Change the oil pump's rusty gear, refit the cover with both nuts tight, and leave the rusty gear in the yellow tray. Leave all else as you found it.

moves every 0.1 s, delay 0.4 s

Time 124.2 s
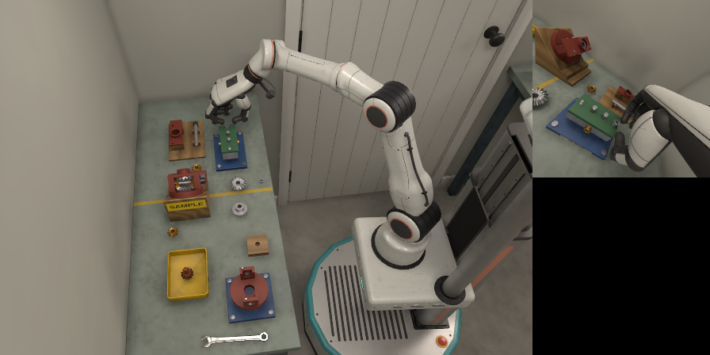C555 R458769495495600499401495487009t524544654i525588656m509561605r486558593l469556585e565689432

R513499488t503505500
R525499500t502505500
R519499510t500501500
R504499515
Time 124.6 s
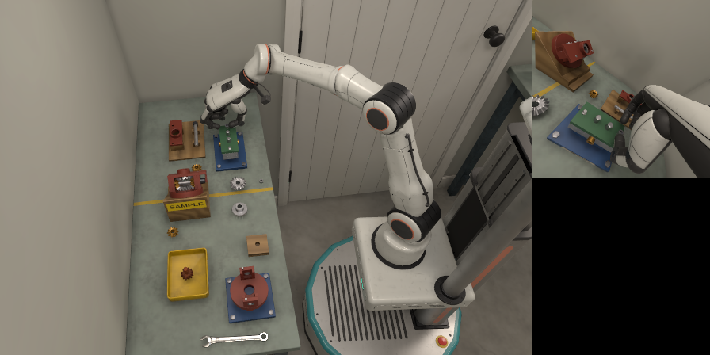C555 R458769488494600499401494487012t524542655i525588657m509561605r486558593l469556585e568687428

R498500519t499499500
R499500520
R489500511i500496499
R477500500
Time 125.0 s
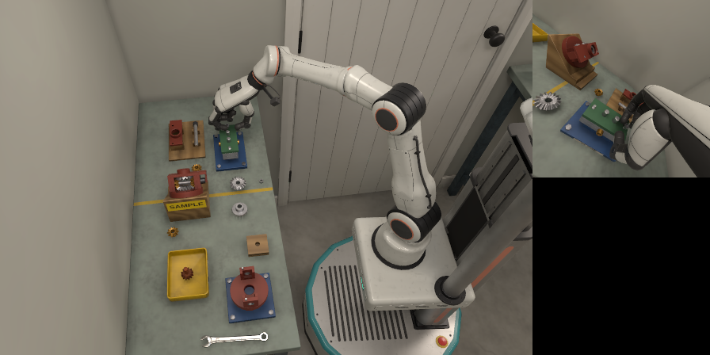C555 R463769489494600499401494487009t525546655i525590657m509561606r486558593l469556585e570685428

R482499489
R497499483i500500499
R503498481i500500499
R503499480t503502499i499500500
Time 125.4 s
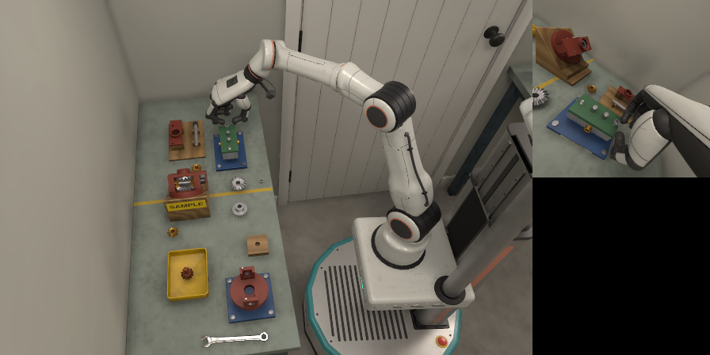C555 R458769495495600499401495487009t524545655i525588657m509561605r486558593l469556585e565689432

R513499487t504504499i500500501
R524499498t503504499
R518499509t500501500i500499500
R504499515
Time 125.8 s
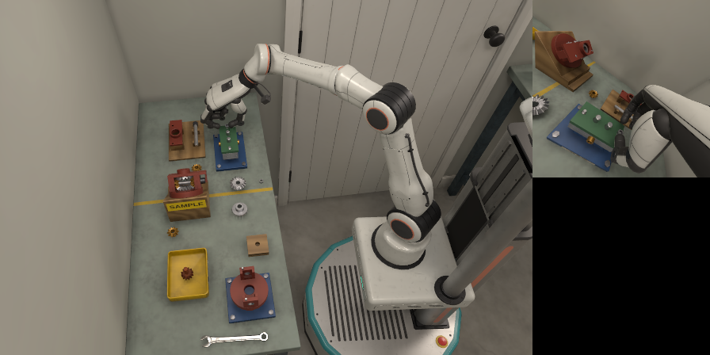C555 R458769488494600499401494487012t523542655i525589656m509561605r486558593l469556585e568687428

R498500519
R499500520i500498499
R489500511i500497499
R477500499i500497499
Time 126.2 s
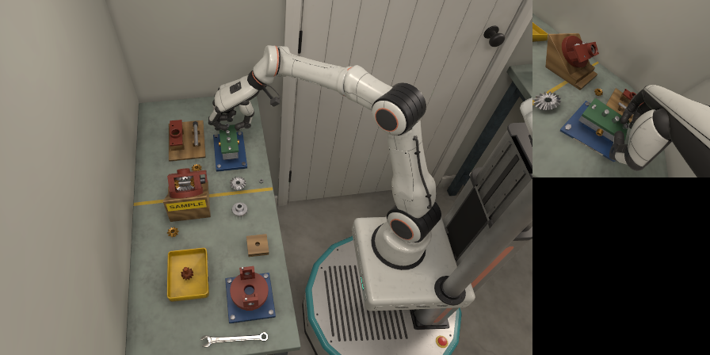C555 R463769490494600499401494487009t525545655i525590658m509561606r486558593l469556585e570685428

R483499489i500499500
R497499483
R503498480
R502499480
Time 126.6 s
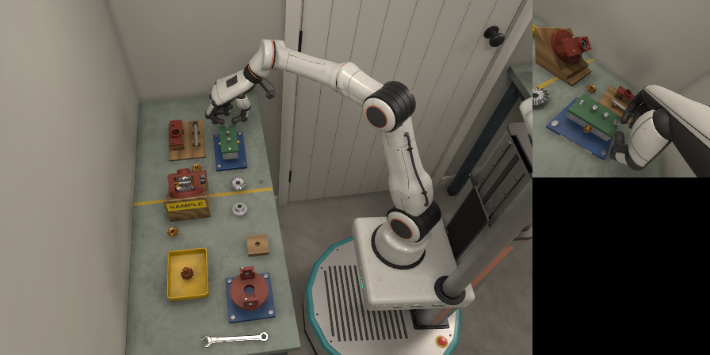C555 R458769495495600499401495487008t525545655i525589657m509561605r486558593l469556585e565689432

R513500487t503504499
R525499498t502504499
R519498509
R504499515
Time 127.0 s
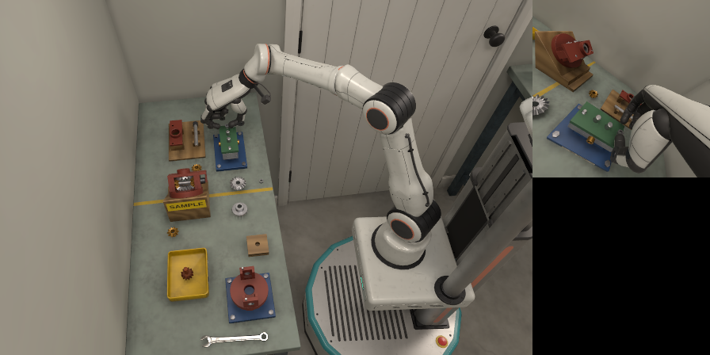C555 R458769488494600499401494487012t523542655i525589657m509561605r486558593l469556585e567687428

R498500519t500499500
R499500523t499499500
R488501512i500497499
R477500499i500498499
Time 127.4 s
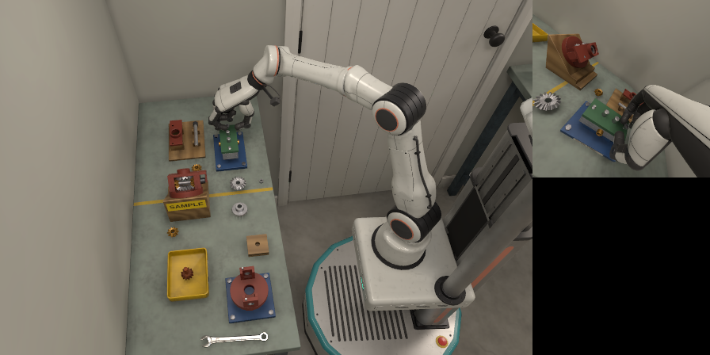C555 R463769489494600499401494487008t525546655i525589657m509561605r486558593l469556585e570685427

R483499489
R497498483
R503498480
R502499480t503502500
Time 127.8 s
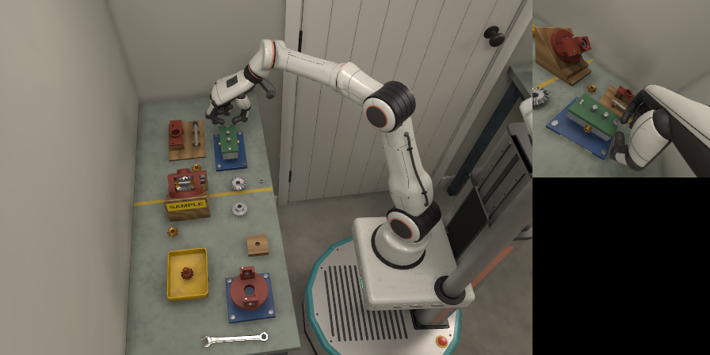C555 R458769495495600499401495487009t524545655i525589657m509561605r486558593l469556585e565689432

R513500487t504504499
R525499499t502504499
R518498510
R503499515t499500500
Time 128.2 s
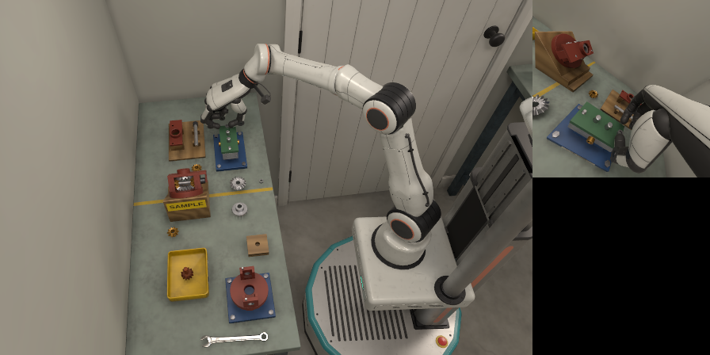C555 R458769488494600499401494487011t523542655i525589657m509561605r486558593l469556585e567687428

R498500519
R501500521
R497500505
R490500489
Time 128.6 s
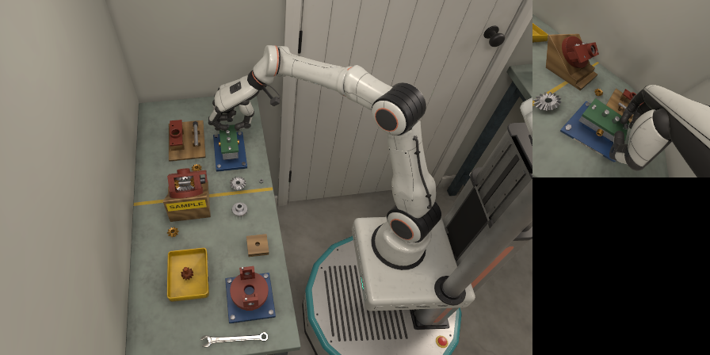C555 R463769489494600499401494487008t525546654i525589657m509561605r486558593l469556585e570685428

R491499487
hold
R501499499
hold
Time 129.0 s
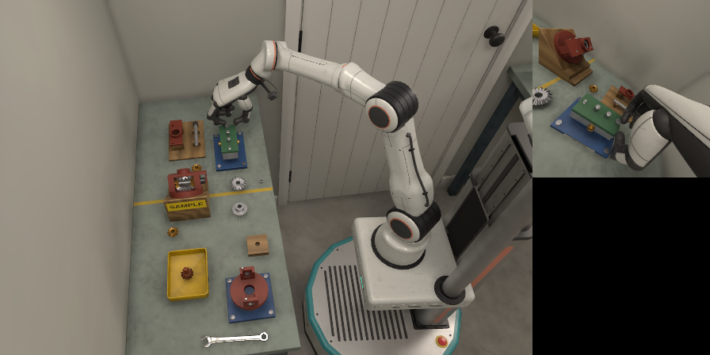C555 R461769492495600499401494487009t524545654i525589657m509561605r486558593l469556585e568687430

R502499498
R509499493
R516499489
R510498498
R500499511
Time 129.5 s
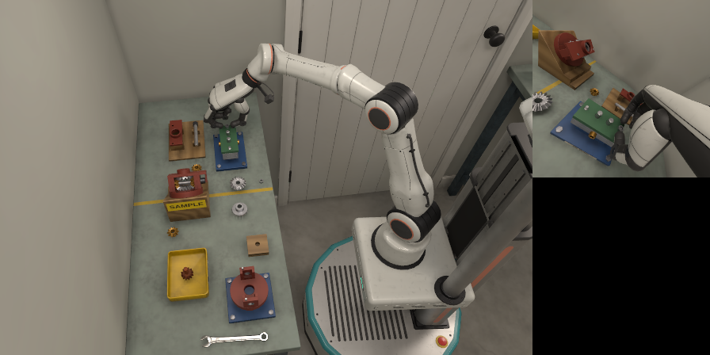C555 R460769491495600499401495487008t524545654i525589657m509561605r486558593l469556585e568687429

R498499520
R499499523
R488500511
R476501499
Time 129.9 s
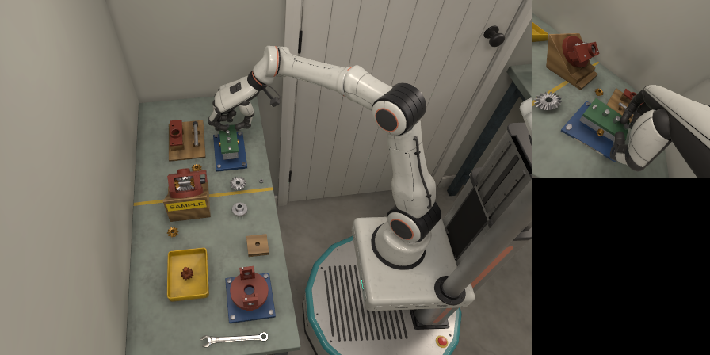C555 R464769488494600499401494487008t524545654i525589657m509561605r486558593l469556585e570685428

R483499489
R498499484
R503498481t501500500
R502499480
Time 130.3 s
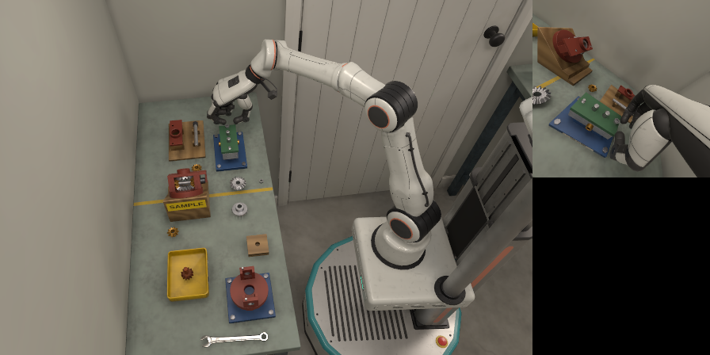C555 R460769495494600499401494487009t524545654i525589657m509561605r486558593l469556585e565689432

R513500487t503503500
R525500499t502504500
R518499510t501501500
R503499515
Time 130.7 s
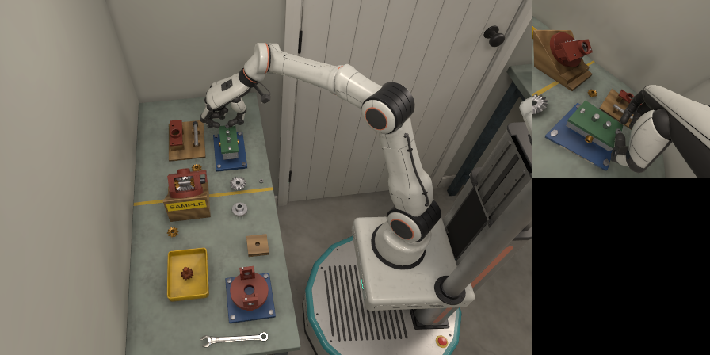C555 R458769489494600499401494487012t523542655i525589657m509561605r486558593l469556585e567687428

R498500519t500499500
R499499523t499499500
R488500512
R476500499
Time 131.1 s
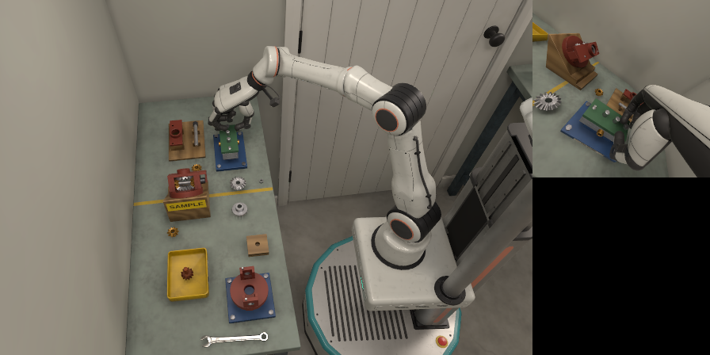C555 R464769488494600499401494487008t525546655i525589657m509561605r486558593l469556585e570685428

R483499488
R498499484
R503498481t501501500
R503499480
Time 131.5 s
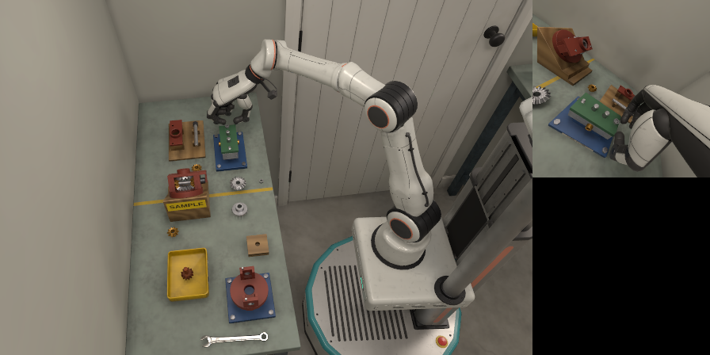C555 R459769495495600499401494487009t524545655i525589657m509561605r486558593l469556585e565689433

R513500487t504504499
R524500499t503504499
R518499509t501501500
R504499515t499500500
